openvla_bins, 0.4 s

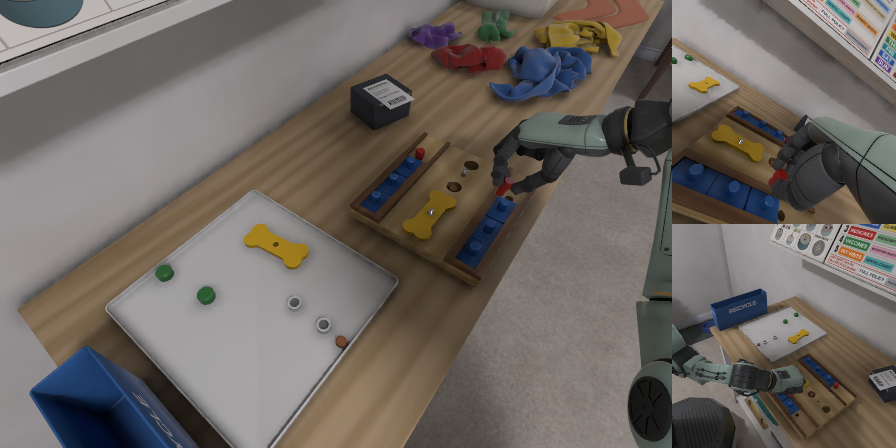R 314 -78 638, -14 54 83, -67 -67 32, 12, tips 19 41 148, 31 72 150, 8 71 149, -13 52 68. Base. Camera 573, -3 -63 -78

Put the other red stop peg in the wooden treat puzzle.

161 125 158 130 136 142 0 128 128 128 128 128 128 128 128 128 128 128 128 128 128 128
